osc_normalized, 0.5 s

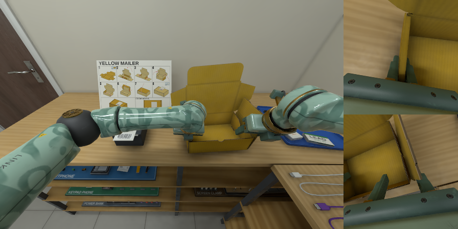R 504 -282 103, 51 -4 -86, -9 -100 -1, 60. L 569 -69 25, 48 -6 -87, -8 -100 2, 11. Base. Head 0 37. Camera 209 0 411, 80 0 -60, 0 -100 0

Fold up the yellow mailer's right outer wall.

[-0.311, -0.245, 0.258, 0.169, -0.044, 0.107, -0.09, 0.000, 0.000, 0.000, 0.000, 0.000, 0.000, 1.00, 0.000, 0.000, 0.000, 0.000, 0.000]
